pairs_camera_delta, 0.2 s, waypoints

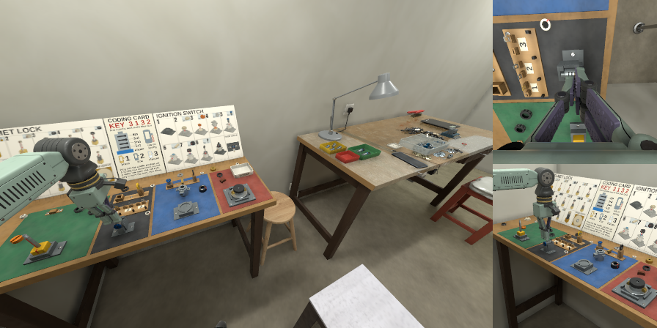R -433 173 530, 0 82 57, 33 54 -78, 0. Base. Camera 514, 0 -83 -56

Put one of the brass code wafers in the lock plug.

position x=+0 y=+2 z=+2 | base forward=+0 left=+0 turn_left=+0.0
